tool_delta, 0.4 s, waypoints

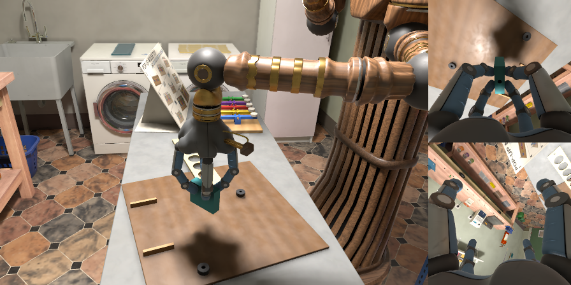R -200 -3 1272, -55 82 -17, 26 -3 -97, 195, tips 0 -110 179, 109 0 179, 0 109 179, -109 0 179. L -9 458 647, -1 100 0, 8 0 -100, 31, tips 0 26 177, 25 -1 177, 1 -24 176, -25 1 176. Base. Camera 611, 1 46 89, 100 -3 0

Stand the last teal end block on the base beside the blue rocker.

R499501501m500500500r500500500 L512397491500501486485t500490495i484506492m497514493r513495493 B500500500
